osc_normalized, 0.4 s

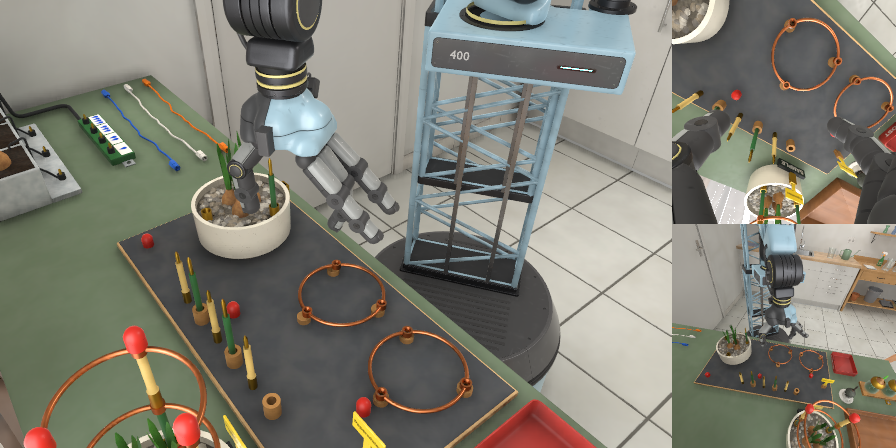R 642 -199 221, 0 3 -100, 3 100 3, 104, tips 0 -69 176, 30 124 157, 0 57 178, -30 121 160. Camera 1207 55 684, -74 -26 -62, -32 95 -1

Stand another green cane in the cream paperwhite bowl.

[0.441, -0.216, -0.108, 0.017, 0.001, 0.190, 0.02, 0.000, 0.060, 0.000, 0.000, 0.000, 0.000, 0.000, -0.083, -0.001, 0.000, 0.000, 0.000]
